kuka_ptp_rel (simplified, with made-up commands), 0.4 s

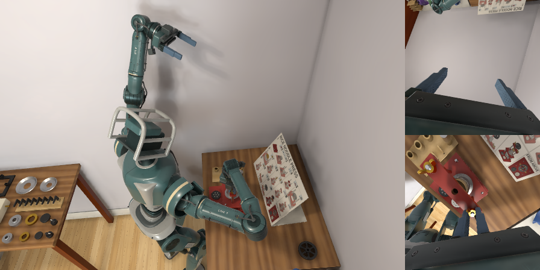R joints 120 72 -116 140 -83 85 44, 296 -257 1005, 0 0 -100, 36 -93 0, 15. L joints 165 -12 127 23 114 106 156, 346 19 1670, 33 -86 -39, 91 40 -10, 110. Torso joints 414. Base. Camera -203 -772 2212, 39 55 -73, 74 -66 -10

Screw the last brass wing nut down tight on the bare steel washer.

R: PTP_REL {A1 0.01, A2 0.38, A3 0.07, A4 0.24, A5 -0.10, A6 -0.15, A7 0.30}
R: GRIP(0.0)
L: PTP_REL {A1 0.05, A2 -0.04, A3 0.00, A4 0.10, A5 0.00, A6 0.03, A7 -0.03}
